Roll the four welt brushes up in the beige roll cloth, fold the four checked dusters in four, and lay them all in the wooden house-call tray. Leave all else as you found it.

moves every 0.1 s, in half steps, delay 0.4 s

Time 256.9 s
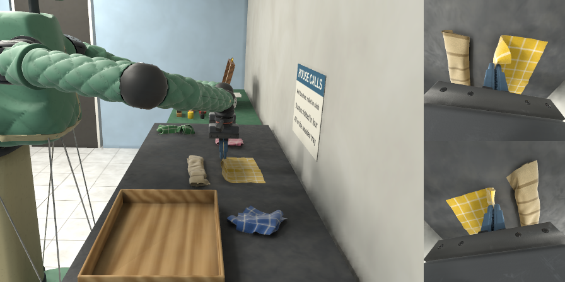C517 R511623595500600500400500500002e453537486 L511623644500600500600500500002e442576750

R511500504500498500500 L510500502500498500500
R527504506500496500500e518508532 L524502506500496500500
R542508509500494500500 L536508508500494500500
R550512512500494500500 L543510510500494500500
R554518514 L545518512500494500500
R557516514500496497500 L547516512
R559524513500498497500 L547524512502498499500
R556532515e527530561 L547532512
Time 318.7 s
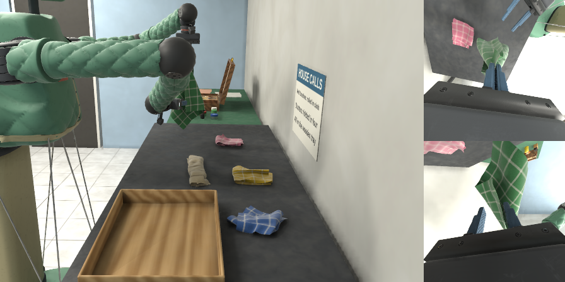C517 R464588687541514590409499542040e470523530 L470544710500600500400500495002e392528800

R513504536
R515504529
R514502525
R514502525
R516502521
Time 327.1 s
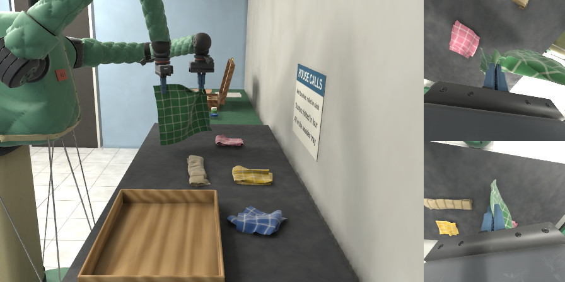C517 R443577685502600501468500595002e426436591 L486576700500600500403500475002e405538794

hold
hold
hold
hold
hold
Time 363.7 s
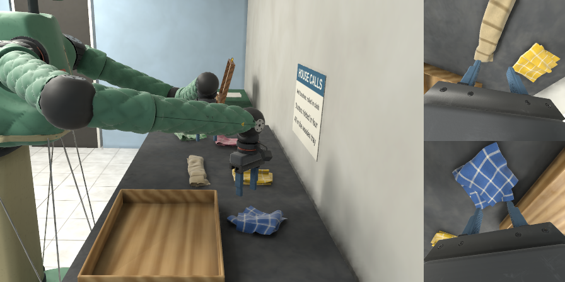C517 R527623517500600501430501429055e421540449 L495609603500599486597503526058e451590723

hold
R498496504 L498498504
R497496505 L498498507
R497496505
hold
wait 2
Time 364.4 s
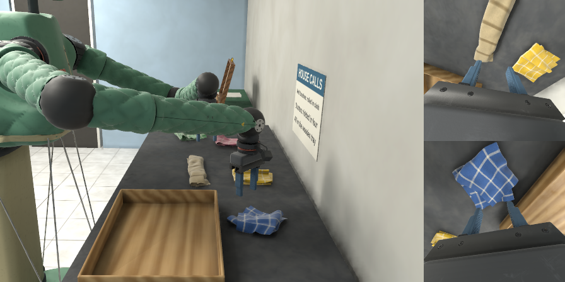C517 R527623517500600501430501429055e421540450 L495609603500599487597503526055e451590724

R490512501499502498500
R483528502500504497503
R477544501503506497500
R476548500505506496500
R479548500503504497500
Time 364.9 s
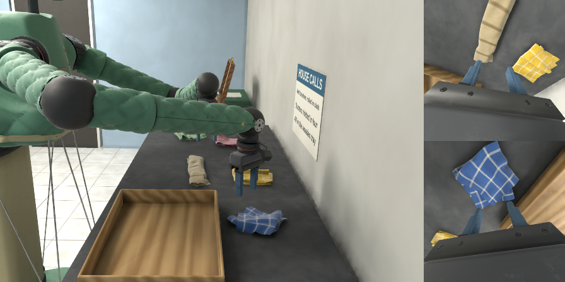C517 R526623517501600500429501429055e421540449 L495609603500599487597503526055e451590724

R484546500502504499494
R491536502
R496530501e513514512
R498524501
R498520501
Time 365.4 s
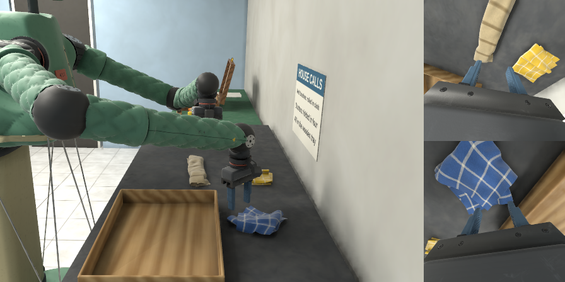C517 R521636517503600503426504433058e418546448 L495609603500599487597503526055e451590724

R497516503
R497512503
R497510503
R497508503
hold
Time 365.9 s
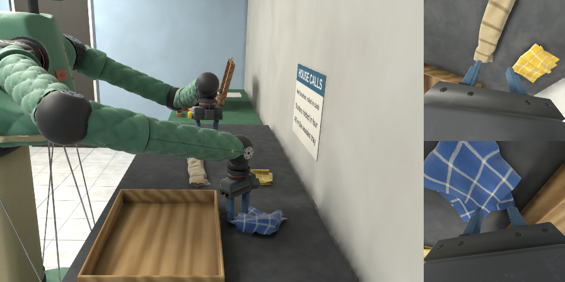C517 R521644517503600503426504433052e418549448 L495609604500599487597503526055e451590724

hold
R501500504500500500507
R502500506500500500513
R504500507
R502500506500500500507
R504500507
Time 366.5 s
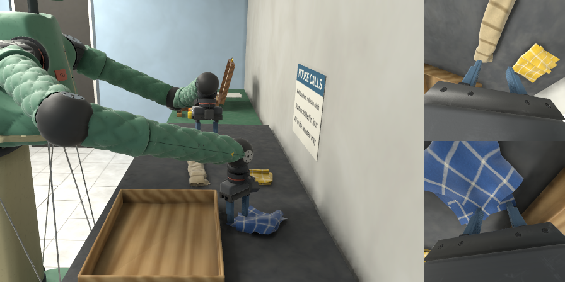C517 R521645517503600503426504433052e419549449 L495609604500599487597503526055e451590724

R504500507500500500506
R504500507
R504500507502500499507
R504500507
R504500507500500500506
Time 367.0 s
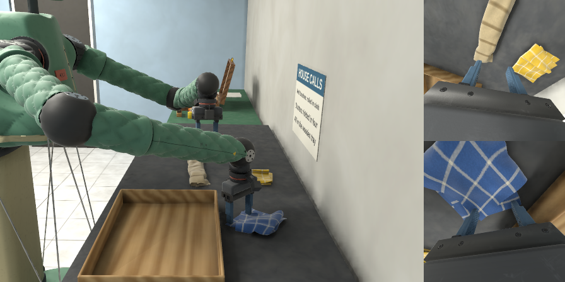C517 R523645518503600502426503433078e421550450 L495609604500599487597503526055e451590724

R502500509
R502500509499500498506
R504500507
R504500507502500499507
R504500507
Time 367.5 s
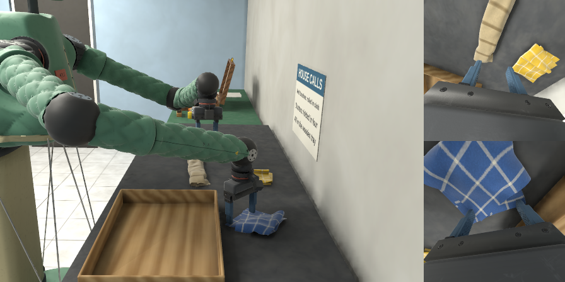C517 R524645520502600502426503433091e422550452 L495609603500599487597503526055e451590724

R502500506502500499497
R502496506
R500490503
R497474503
R497454503e505488503
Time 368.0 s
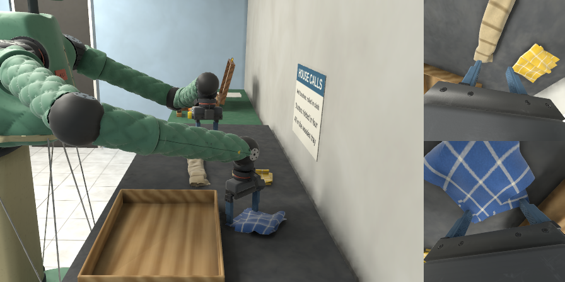C517 R526645521502600502426503433105e424550453 L495609603500599487597503526055e451590724

R498442501e510480505
R498440501
R497446503500500500505
R497448503
R498464501
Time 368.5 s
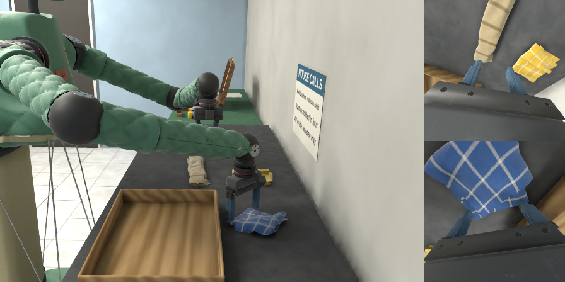C517 R526640521503600502426503433102e423546452 L495609603500599487597503526055e451589724

R498486501498500501497
hold
hold
hold
hold
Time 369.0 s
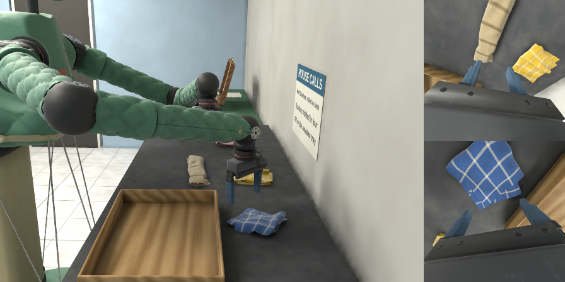C517 R526629521503600502426503433107e422543451 L495609604500599487597503526055e451590724

R503496495501498502497 L502498485499494498504
R509496486503496503493 L508500467499490498500
R515498481504494505500 L512502450499488498500
R519498479502492506496 L514502443499484496500
R520496477502492506500 L516504433499482496500
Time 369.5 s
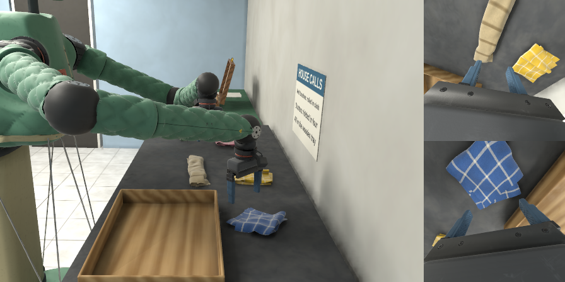C517 R526629521502600502426503432101e422543451 L495609602501599486596503528056e451590723

R520496477504490507497 L519506428497480497500
R520496474504490507500 L522508422496478495500
R525496473504490507496e529506528 L524508418496478495505
R522498473504490507500 L524510415496478495500
R522498476505490506497 L526510411498476494500
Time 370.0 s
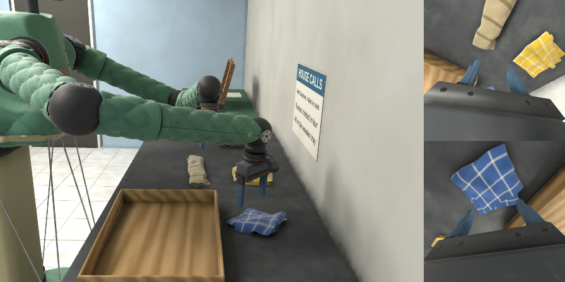C517 R532629515496600505431501427090e424544453 L500611586505599486591502541059e455591708

R520498477505492506500 L526514411498476494500
R519496479504492507496 L526514411496478495500
R514498483504492507500 L527514415496478495500
R511498488502492506496 L527514418496478495500e504490407
R506498489503494503500 L525516422499480496500
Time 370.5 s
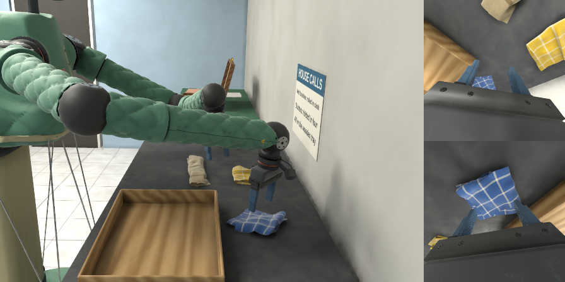C517 R538629507489599509438500422083e428545456 L507614563511598485581500559064e458592686

R503498495503494503500 L525516425499482496500
R499502498503494503500 L525520428496484495500
R498502504503496503496 L526526427496484495504
R497506505501498502500 L528532428497484497500
R497510508501496502500 L531536426497484497500
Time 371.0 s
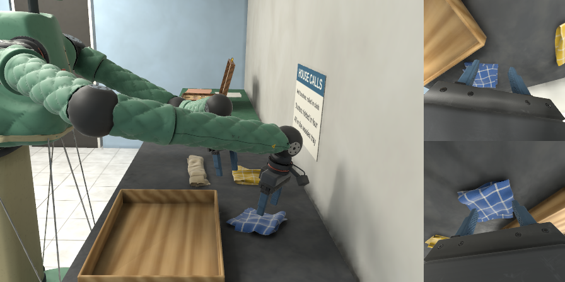C517 R541630503483598512443500418075e431546459 L515620541516598486568499573064e459591664

R497514508501496502500 L530540431496486495497
R497516508501498502495 L525542441496488495500
R497516505 L519538457497490497500
R495516504500498500500 L513534473499494498500
R497516503 L506528489499496498500e488494462
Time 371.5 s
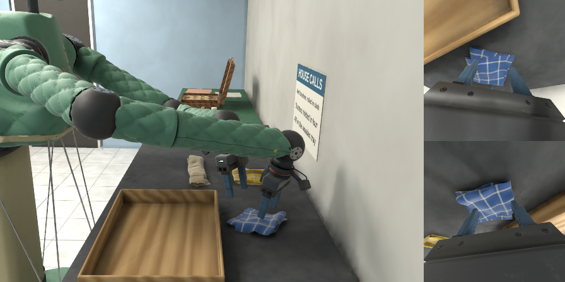C517 R541633504480597513446500416071e433548461 L523629522520597487557500582068e455590643

R497520503500500500500e521516524 L500524497
R497522503 L498522504499500498500
R500520503 L497520503499500498504
R498518501 L497518503
R497516503 L498516501
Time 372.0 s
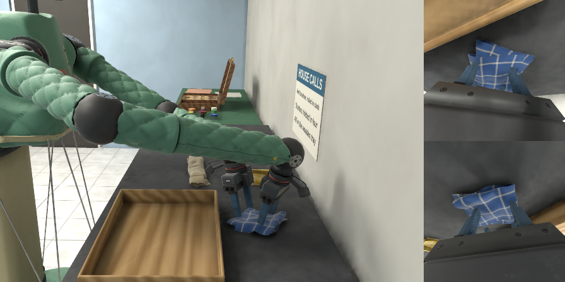C517 R541639505480597513447500415066e434551462 L526639514522597487553500585065e452590634

R496512501 L497512503500500500497
R497508503 L497508503
hold
hold
L498500501
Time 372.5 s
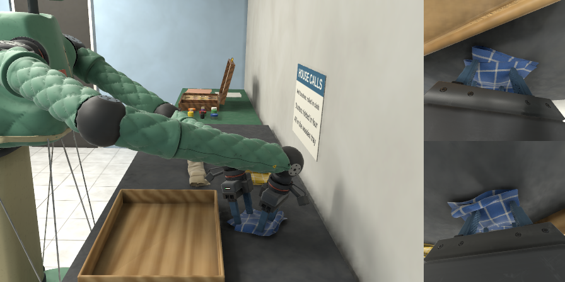C517 R541644505480597513447500415066e434553463 L526645514522597487553500585066e451592633

R498502501
hold
hold
R498502504500500500495 L501500504498500501495
R500502506 L501500507
R501502507 L502500509
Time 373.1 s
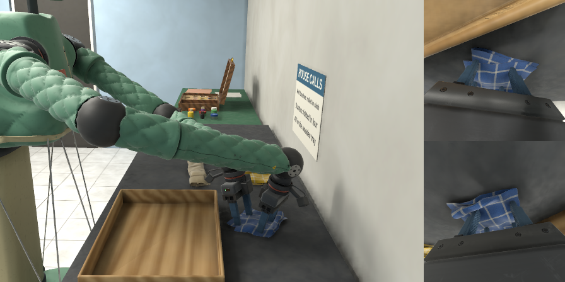C517 R541645505480597513447501415066e434553464 L526645514523596487553499585066e451592633

R501502507500500500495 L502500509500500500495
R501502507 L502500509500500500495
R499502508500500500495 L502500509500500500495
R499502508 L502500509500500500495
R499502508500500500495 L501500507498500501495
R499502508 L501500507498500501495
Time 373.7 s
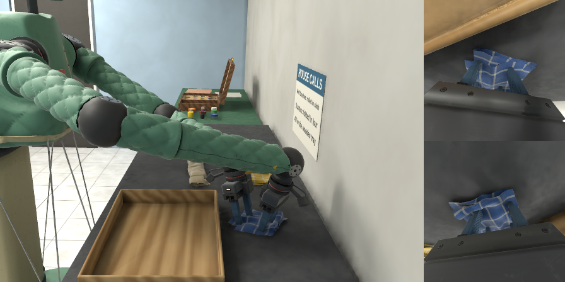C517 R542645506480597513447501415056e435553465 L527645515522597487553500585056e451592634

R501502510500500500495 L501500507500500500495
R502502509 L502500509500502500495
R501502507500500500495 L501500507500502500495
R499502508 L501500507498500501495
R499502508500500500495 L501500507500500500495
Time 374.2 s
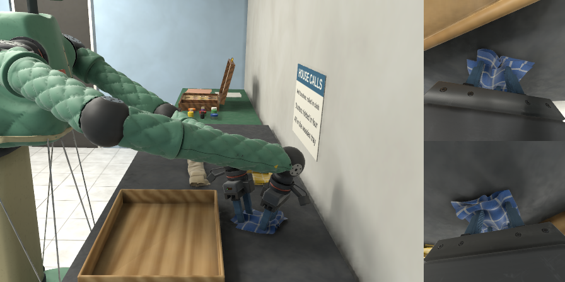C517 R542645507480597513447500415043e436554466 L527645517522597486552500585043e451592635

R501502510 L501500510500500500495
R501502510502500499495 L499500508500500500495
R499502508 L501500507498500501495
R500502506500500500495 L501500507500500500495
R501502507 L502500509
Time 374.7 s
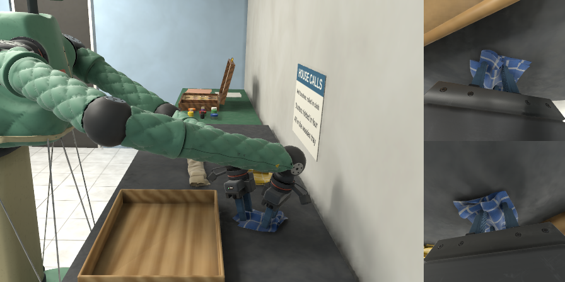C517 R543645509479597513447500415035e437554467 L528645518522597487553499585031e452592636

R502502509500500500495 L502500509500500500495
R501502507 L504500510
R499502508500500500495 L501500510500500500495
hold
R498504504502500499495 L500502506500500500495
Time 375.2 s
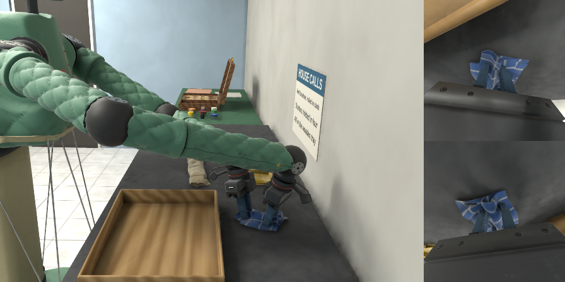C517 R544645510479597513447500415024e438554468 L529645519522596486553500585019e452592637

hold
L498500504500500500496
R497504503500500500500
R497504503500500500495 L498502504501500502496
hold
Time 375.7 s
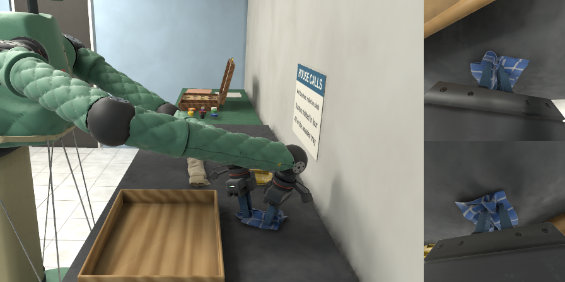C517 R545644511480597513447500415020e438554468 L530645520522596486553500585013e452593638

R497504503500500500505
R497502503 L498500504
R497494503 L498490504
R497482503500500500505 L498480504
R497468503500500500505e510492512 L497466503500500500497
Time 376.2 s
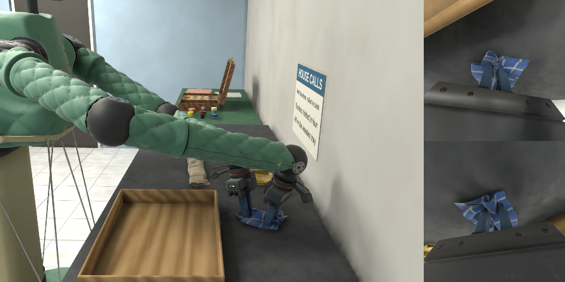C517 R545644511479597513447500415019e439554469 L530645520522597486553500585012e452593637

R497454503502500499505 L497456503500500500497
R496446501502500499505 L497448503
R494448502500500500505 L496448501e508470482
R496444501 L494444500
R493444498498502501500 L494442500499502498500
R489440494499506498500e502484499 L490440495499506498500
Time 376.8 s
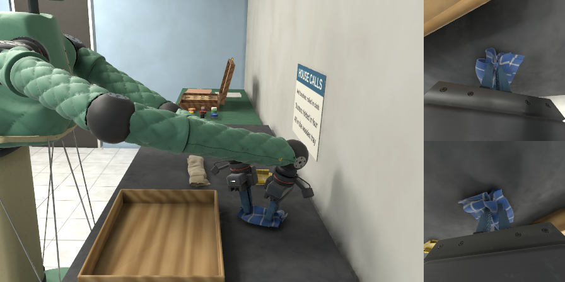C517 R545638511480597514447501415015e437550466 L530638521522597486553500585007e454590639

R485436489499508498500e498480494 L488438495500508500500
R481434485499510498500e495482491 L484434490499510498500
R478442484500512500500e491486489 L482442492499512498500
R478452484500512500500 L482452492499512498500
R477462483500512500500 L482462489499512498500
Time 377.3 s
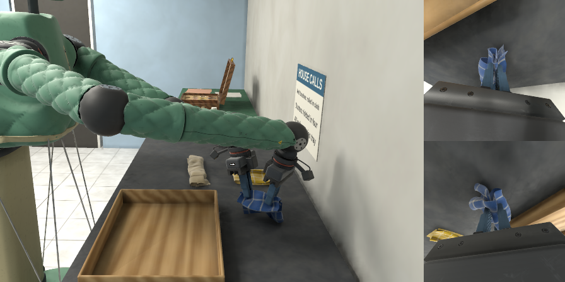C517 R543624510481597513444500417015e434543462 L529624520522596485555500583007e457584640

R474472480499514498500 L480472486500514497500
R471480475499516498500 L477480483502516499500
R465484472499518498500 L474484480500518497500
R460484469500520497500 L472484477500520497500
R456486464499524496500 L468484472499524496500
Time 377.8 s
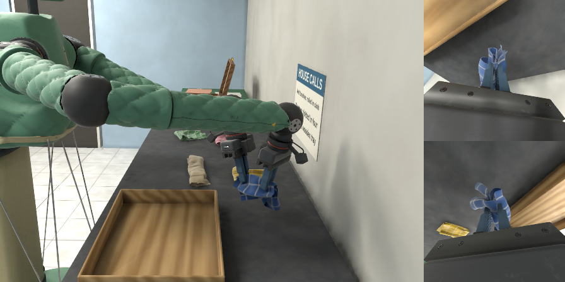C517 R538612505483597515436501423015e427539454 L525612517522596482564500577007e459580640

R455488460499524496500 L465486469499526496500
R453488458499524496500e454496468 L465488469499526496500
R453490458500526494500 L465490469499526496500e494486468
R453490458500526494500 L467490468499526496500
R455492460499524496500 L468490469500524494500
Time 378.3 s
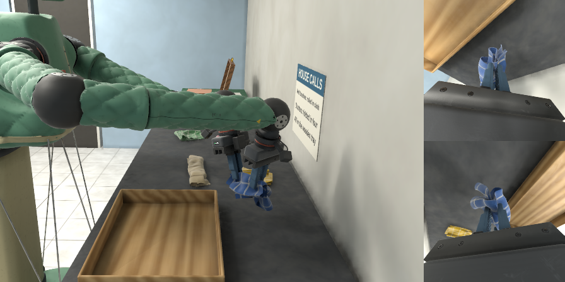C517 R529609496489598517423502436015e414538444 L518608510521595478577498564007e458579637

R457494463499522496500 L469494471500522494500
R461494465499522496500 L471494470499522496500
R461498465499522496500 L472498471499522496500
R461502468498520494500 L475502471499520496500
R461506468498520494500 L475506471498520494500
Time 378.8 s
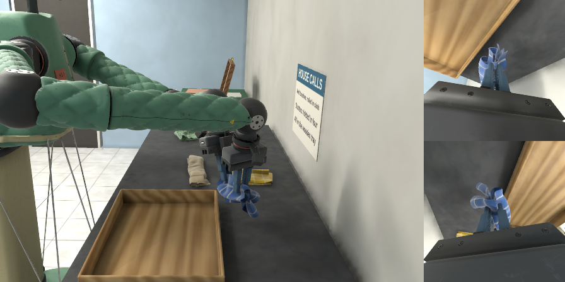C517 R517607485497598518411505455015e397535434 L510607501520595474589494545006e457577633

R461512465499522493500 L474510470499522493500
R461516465499522493505 L472514468499522493500
R463518466498520494500 L475516468498520494500
R464518468498518494500 L475518471498520494500
R467518471498518494500 L476518473498518494500
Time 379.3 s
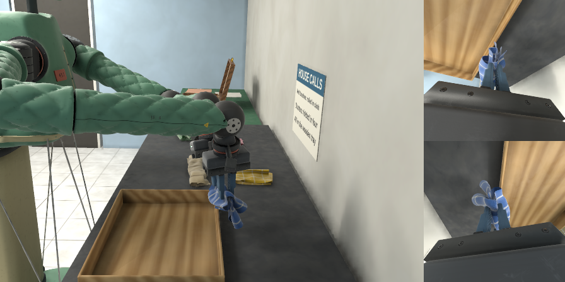C517 R508609475505599516404510473015e383536428 L503608493518593470596490527006e455578629

R471518475498516494500 L479516476498516494500
R474516480499514496500 L483514480498514494500
R478512484499510496500 L488512486499510496500
R485506489499508496500 L492506491499506498500
R492502494499504498500 L493500495499504498500
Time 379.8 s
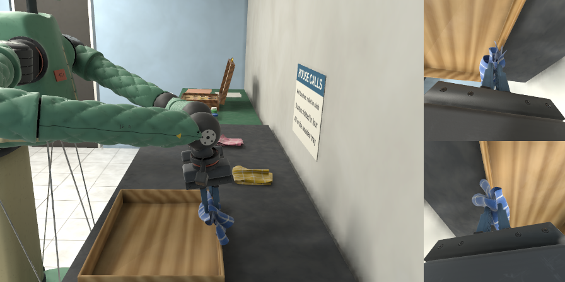C517 R499614466514598513402515490014e370536424 L497614484518592465598485510006e453580625

L494498500
L497496503
hold
hold
R497496503
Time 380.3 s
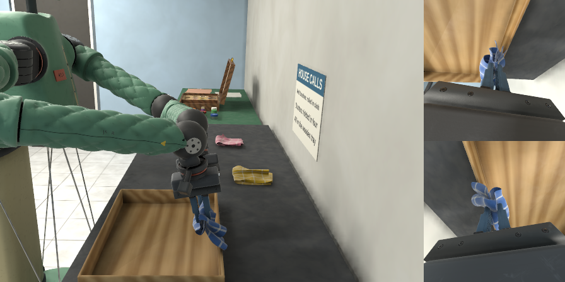C517 R495617463517598511402518497014e366537423 L495616481518591463598482503006e452581623

hold
L497494503
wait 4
R489506502501500492500 L487508503501500492500
R477520501501500483500 L476520503501500483500
R466530500500500479500 L467528502500500479500e494514500
R464530502500500482500 L464530502498500483500e493516498
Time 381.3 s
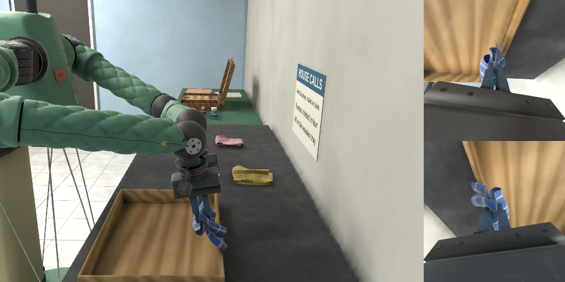C517 R495617463517598511402518497014e366537423 L495616481518591463598482503006e452581623

R463532503 L463534503
R464532502500500500500 L464532502501500502500
R467532502499500508500 L467530502501500507500
R470528502499500511500 L469528501501500510500
R471522504499500514500 L470524502499500514500
